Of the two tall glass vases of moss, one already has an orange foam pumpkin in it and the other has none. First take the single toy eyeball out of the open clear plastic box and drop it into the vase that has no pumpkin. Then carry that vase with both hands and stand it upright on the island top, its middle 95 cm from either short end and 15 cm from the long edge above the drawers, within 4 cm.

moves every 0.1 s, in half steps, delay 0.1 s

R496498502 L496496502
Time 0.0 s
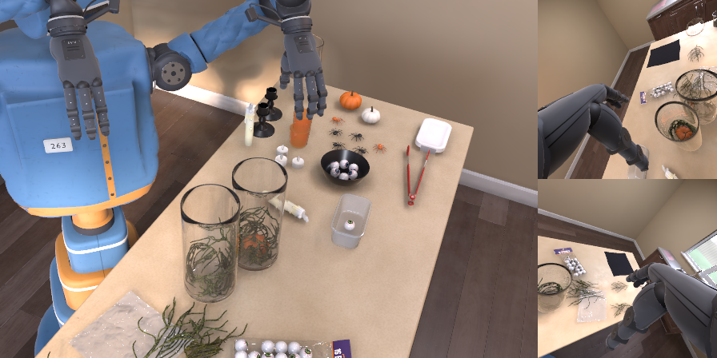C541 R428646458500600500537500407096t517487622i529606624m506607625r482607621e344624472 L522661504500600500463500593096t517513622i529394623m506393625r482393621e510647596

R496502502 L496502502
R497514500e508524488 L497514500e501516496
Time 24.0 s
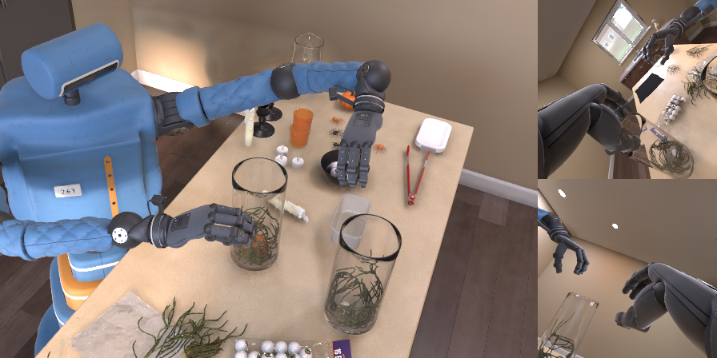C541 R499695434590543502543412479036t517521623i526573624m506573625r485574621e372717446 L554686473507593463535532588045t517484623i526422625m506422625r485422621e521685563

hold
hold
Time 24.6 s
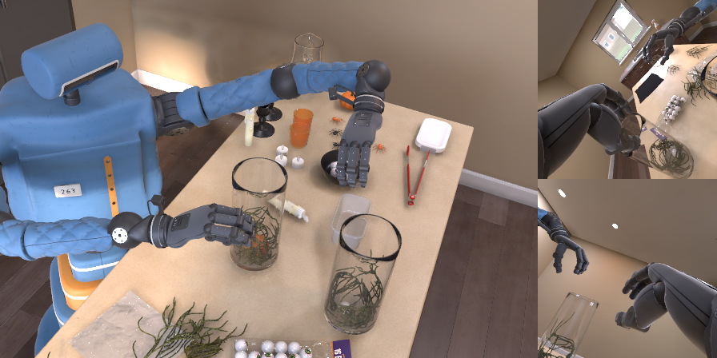C541 R499695434590543502543412479036t517521623i526573624m506573625r485574621e372717446 L554686473507593463535532588045t517484623i526422625m506422625r485422621e521685563

hold
hold
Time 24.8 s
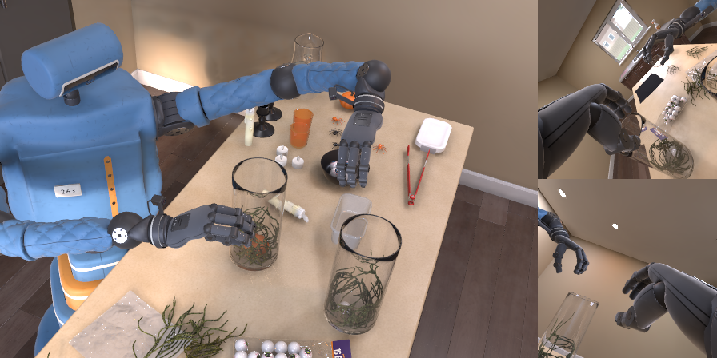C541 R499695434590543502543412479036t517521623i526573624m506573625r485574621e372717446 L554686473507593463535532588045t517484623i526422625m506422625r485422621e521685563

done
